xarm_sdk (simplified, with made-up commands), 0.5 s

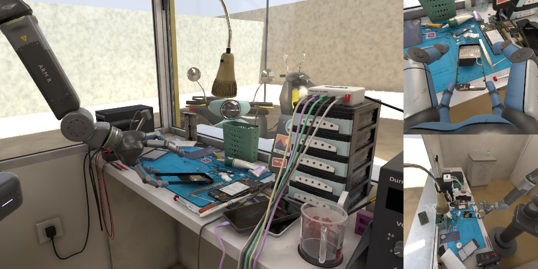R 484 281 81, 76 36 -54, -4 -80 -60, 109, tips 0 -62 147, 62 0 147, 0 63 146, -65 1 146. Camera 641 -450 361, -8 96 -26, 100 7 -3
arm.set_servo_cartesian([484.4, 280.9, 81.0, -131.8, -36.6, -36.5])
arm.set_gripper_position(619)
arm.move_thumb(0.0, -61.9, 146.9)
arm.move_index(61.6, 0.0, 146.6)
arm.move_middle(0.2, 63.4, 146.1)
arm.move_ring(-64.6, 0.9, 146.5)

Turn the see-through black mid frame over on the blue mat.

arm.set_servo_cartesian([535.9, 304.4, 176.3, -133.7, -35.8, -35.4])
arm.set_gripper_position(604)
arm.move_thumb(0.0, -62.1, 146.9)
arm.move_index(61.7, 0.0, 146.5)
arm.move_middle(-1.9, 60.2, 147.1)
arm.move_ring(-60.2, 2.0, 146.3)
